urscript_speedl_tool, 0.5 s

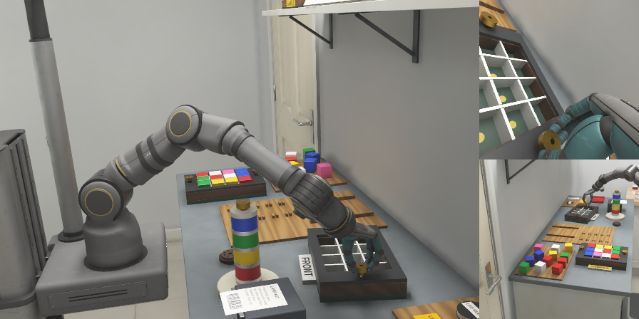R 217 508 910, 7 100 2, 93 -7 37, 20, tips 13 21 105, 18 54 105, 3 52 105. Base. Camera 1493, -2 28 96, 100 7 0

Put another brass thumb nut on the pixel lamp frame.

speedl(in_tool([-0.001, 0.001, 0.003, -0.01, -0.06, 0.58]), a=5)
rq_move(240)
set_thumb([0.000, 0.000, 0.000])
set_index([0.000, 0.000, 0.000])
set_middle([0.000, 0.000, 0.000])
set_base([0.000, 0.000, 0.000])
